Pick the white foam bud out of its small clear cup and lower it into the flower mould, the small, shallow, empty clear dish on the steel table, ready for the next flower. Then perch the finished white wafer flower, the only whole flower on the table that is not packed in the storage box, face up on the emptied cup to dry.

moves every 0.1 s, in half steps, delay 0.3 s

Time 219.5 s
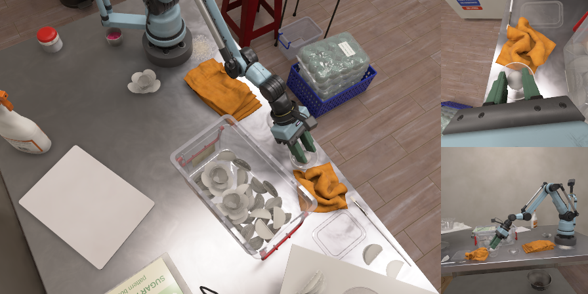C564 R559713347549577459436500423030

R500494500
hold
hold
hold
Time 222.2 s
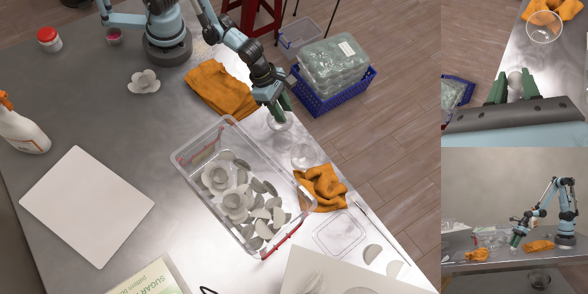C564 R546716377549582471449500414031

R500510500
R500504500
hold
hold
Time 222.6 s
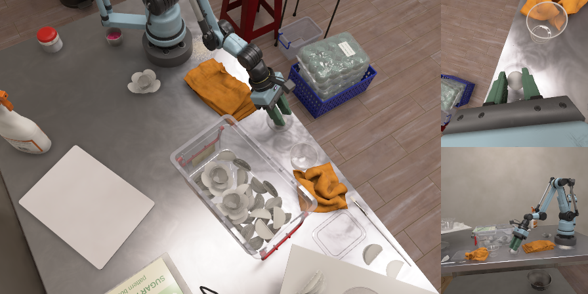C564 R546719377549582471449500414031

R500500500500500500512
hold
hold
hold
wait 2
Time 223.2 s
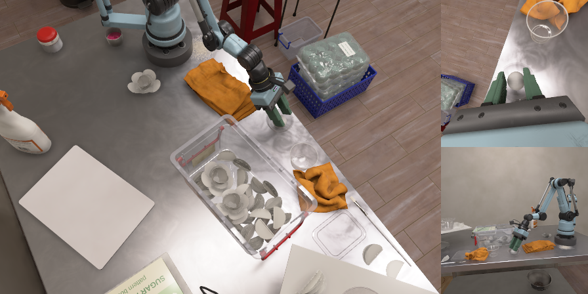C564 R546720377549582471449500414043

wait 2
R495474502500500500507
R485448505500502500500
R463432514503504503500
R439434520505508508500
R411448530508512512500
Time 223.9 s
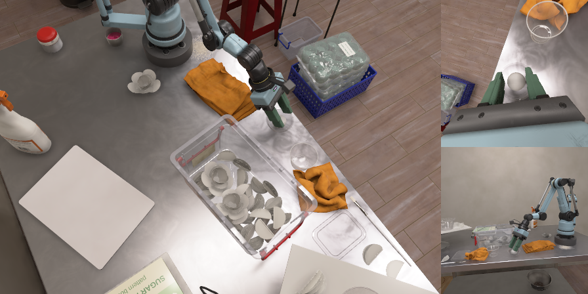C564 R546716378549582471449500414043

R394466537511514515500
R384480539513514518500
R384484539513516518500
R382490539514522518500
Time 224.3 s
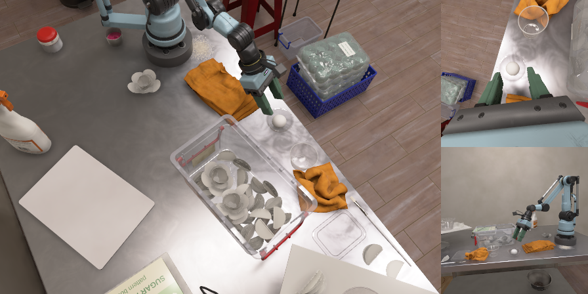C564 R532705382543586472444500417050

R382494539515528516500
R384498539516532515500
R382502539516532515500
R388506536516532515500
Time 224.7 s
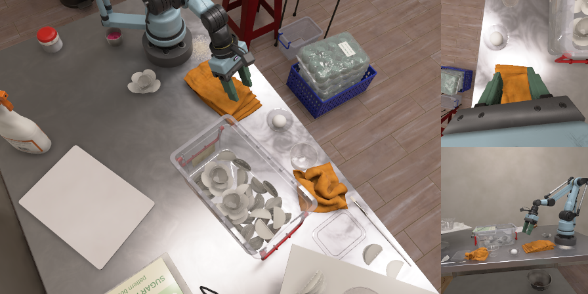C564 R509702390529592475434500425050

R393508534516532515500
R409510530515532512500
R424512525512534507500
R432514521511538504500
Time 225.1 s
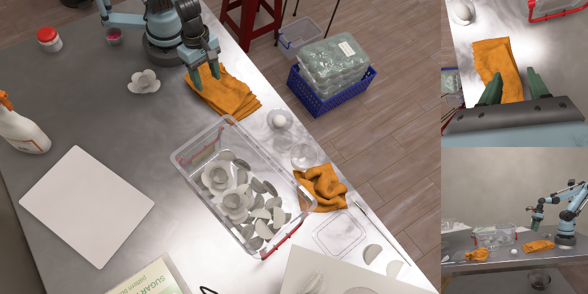C564 R487702397515597480419501441050

R435514520512538502500
R435514520513538505500
R436516521511538504500
R436516521511538504500
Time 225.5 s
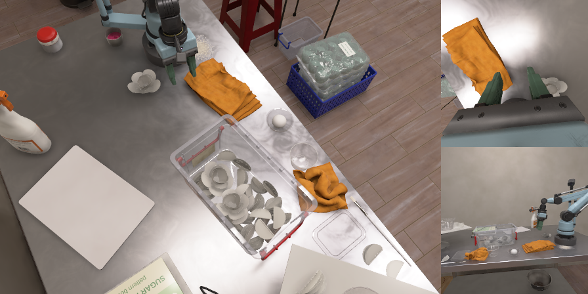C564 R472704401507599486408502462050

R436518521512538502500
R439516520512538502500
R442518518512536502500
R447524516507532503500
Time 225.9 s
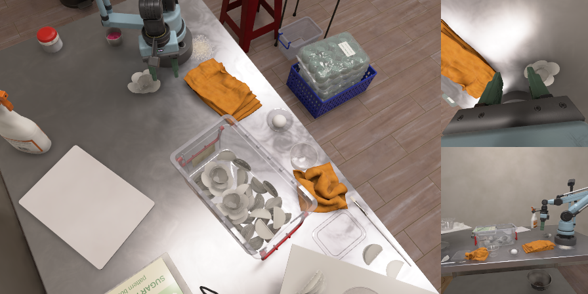C564 R459708405503600493401502487050

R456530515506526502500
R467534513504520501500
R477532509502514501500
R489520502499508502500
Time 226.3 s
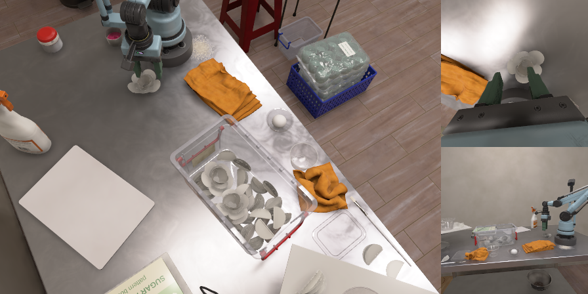C564 R448712409501600499401501511050

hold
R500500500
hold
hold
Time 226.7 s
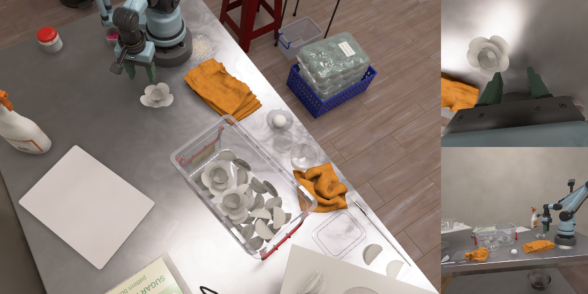C564 R444717410500600500402500520050

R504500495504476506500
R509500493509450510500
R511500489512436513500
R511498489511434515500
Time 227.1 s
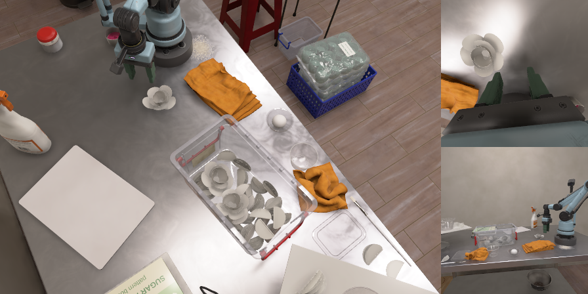C564 R444717410500600500402500519050

R511498489510434514500
R511498489510434514500
R511498489510434514500
R509498486511434515500
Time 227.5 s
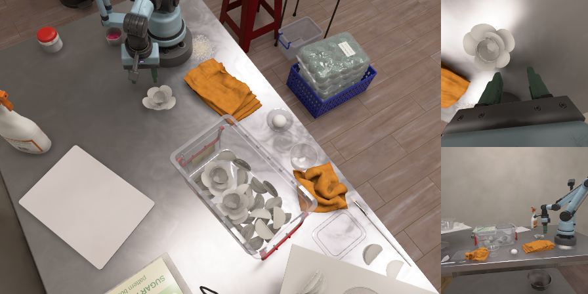C564 R446717408489599505403490476050

R509498486512436513500
R510498485512436513500
R511498487510434512500
R512498485510434514500
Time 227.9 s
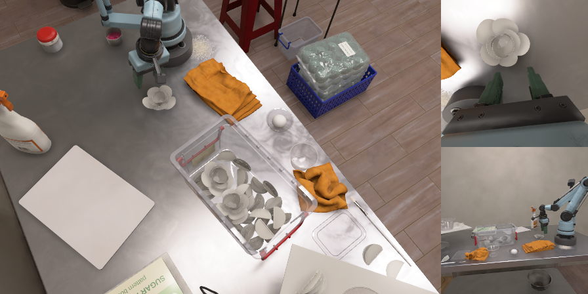C564 R448716406476597504426484435050

R512500485510436514500
R513498483511434515500
R512498485512434513500
R512498485512434513500
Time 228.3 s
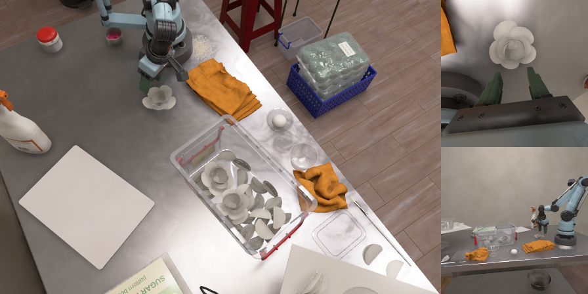C564 R451716402465594497468485406050

R513498483510434514500
R513498482510436514500
R514500486510438512500
R512500485510444512500
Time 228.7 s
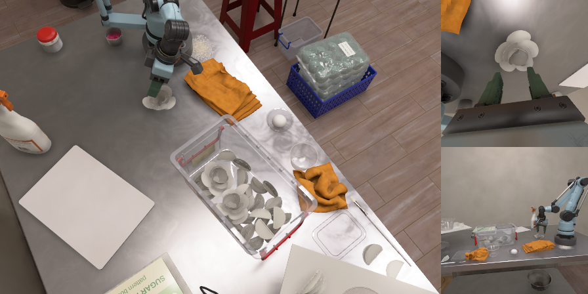C564 R453716400460591488509491401050

R507500492505464508500
hold
hold
hold
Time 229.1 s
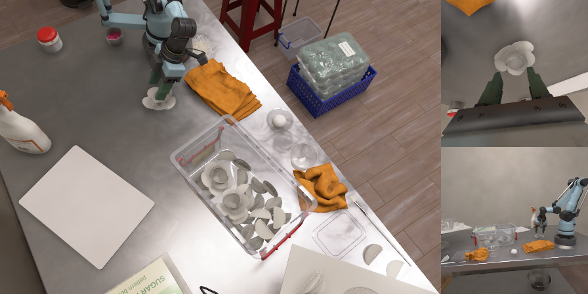C564 R455716397459588477547500412050

R499512497
R498524495
R496530494
R497526497
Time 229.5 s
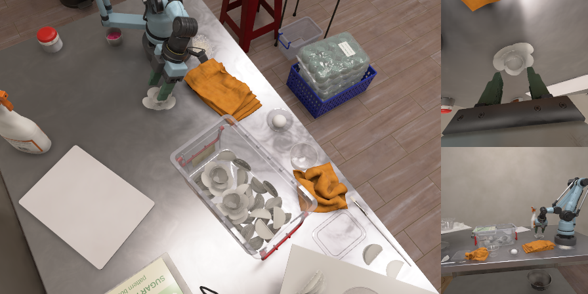C564 R455716397459588476550500413050

R498520499
R500516500
R500510500
hold
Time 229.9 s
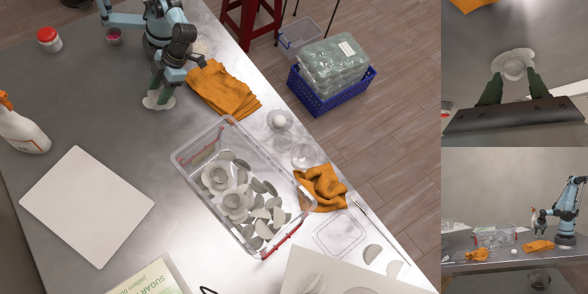C564 R455721396459588476550500413050

hold
hold
R500500500500500500497
R500500500500500500496
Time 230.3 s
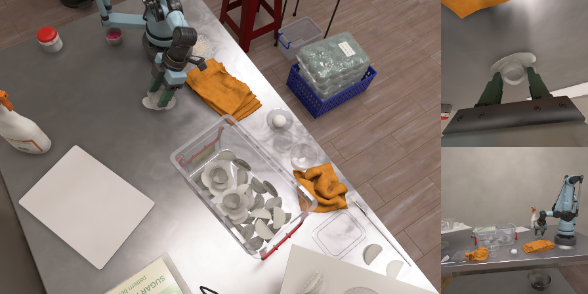C564 R455723396459588476550500413050

hold
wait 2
R500500500500500500497
hold
R500500500500500500497
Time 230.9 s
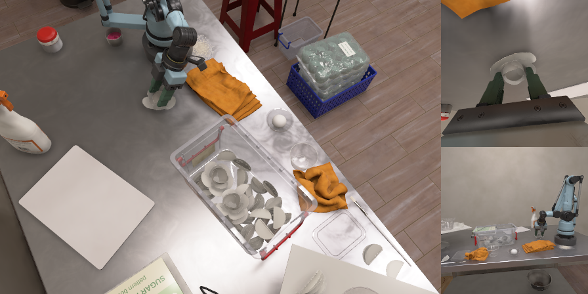C564 R455723396459588476550500413046

hold
R500500500500500500497
hold
hold
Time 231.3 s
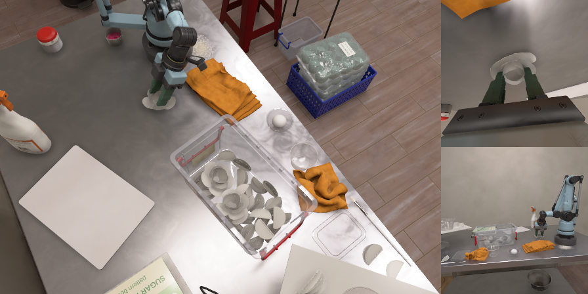C564 R455723396459588476550500413040

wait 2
R505480498500498500500
R508458495500496500500
R515440493500492500500
R525432490500488500500
R539428487500476500500
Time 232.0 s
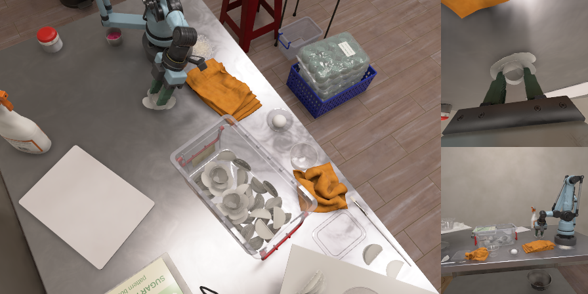C564 R455720395459588476550500414037

R557432481500460500500
R571434478500448500500
R583432474500442500500
R587428475500440500500
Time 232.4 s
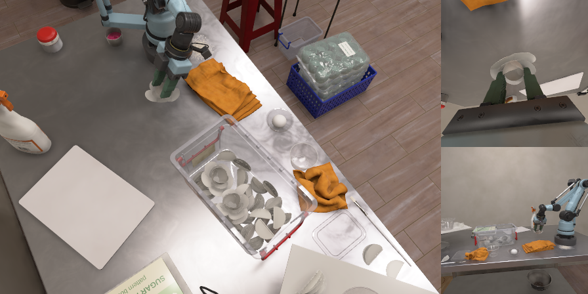C564 R461707394462588472560500420037

R589430474500440500500
R588436476500440500500
R588446476498440499500
R595456474499440497500
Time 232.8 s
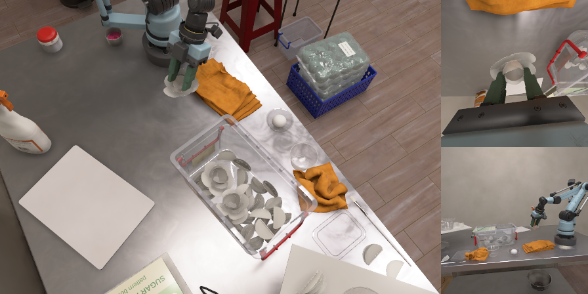C564 R477693389476588460586501449037

R607466472501442498500
R614478471500442500500
R620490471500442500500
R620500467500442500500
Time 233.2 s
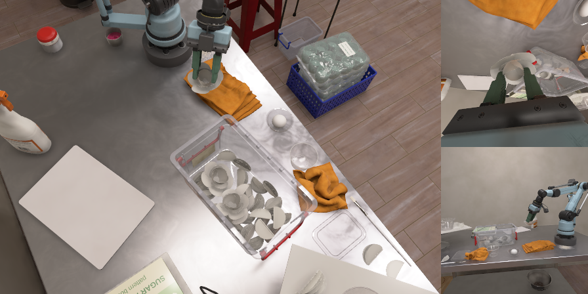C564 R496683384494588453599500488037

R618508461501442498500
R608518452501446498500
R602530440499456497500
R591540430498466499500
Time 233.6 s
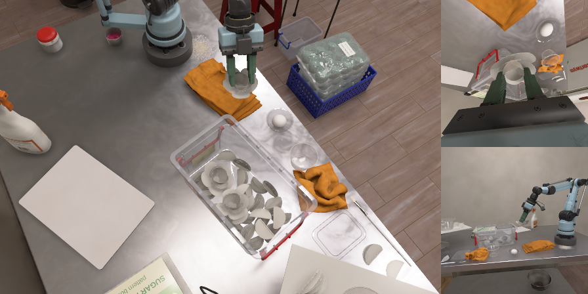C564 R519681378512588455596501527037

R582546424500470500500
R576550420500472500500
R572552418501472498500
R565556426501476498500
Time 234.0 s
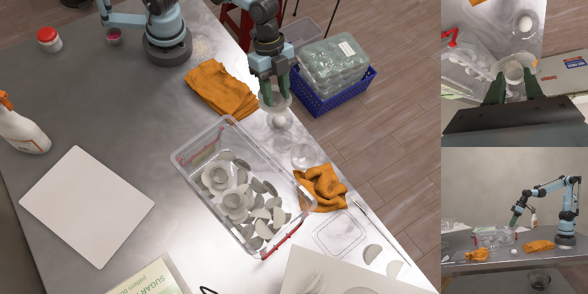C564 R539687367525588460584501554037

R553558439500484500500
R538556457500492500500
R521546472
R509528486
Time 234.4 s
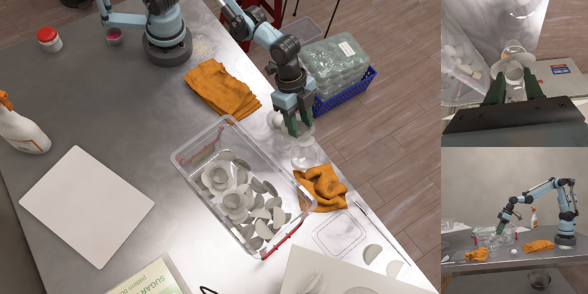C564 R554697352532588466573500568037

R502512494
hold
hold
R500500500
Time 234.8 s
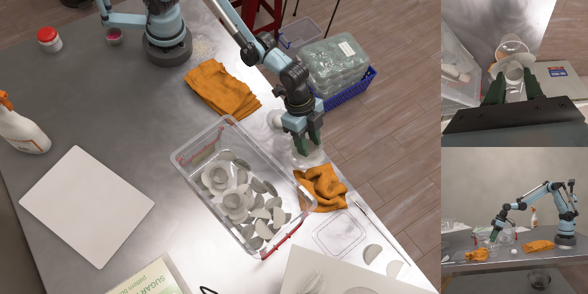C564 R558705347532588466572500570037

R500504500
R500516500
R500526500
R500526500
